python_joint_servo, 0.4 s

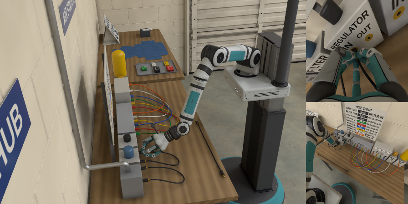R joints -35 66 86 -129 39 -18, 740 325 62, 87 1 -50, -49 11 -86, 6, tips 0 -10 141, 10 -5 143, 9 7 142, -8 8 142, -11 -4 143. Torso joints 774. Base. Camera 804 1659 1118, -9 -87 -49, -99 13 -5
arm.servo_j([-0.607, 1.159, 1.495, -2.258, 0.684, -0.315])
arm.gripper.move(0.006)
arm.move_thumb(0.000, -0.010, 0.141)
arm.move_index(0.010, -0.005, 0.143)
arm.move_middle(0.009, 0.007, 0.142)
arm.move_ring(-0.008, 0.008, 0.142)
arm.move_little(-0.011, -0.004, 0.143)
torso.move(0.774)
base.move(0.000, 0.000, 0.000)

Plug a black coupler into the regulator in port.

arm.servo_j([-0.624, 1.118, 1.563, -2.268, 0.720, -0.282])
arm.gripper.move(0.046)
arm.move_thumb(0.000, -0.032, 0.147)
arm.move_index(0.031, -0.010, 0.147)
arm.move_middle(0.019, 0.027, 0.147)
arm.move_ring(-0.019, 0.027, 0.147)
arm.move_little(-0.031, -0.010, 0.147)
base.move(0.001, 0.000, -0.001)
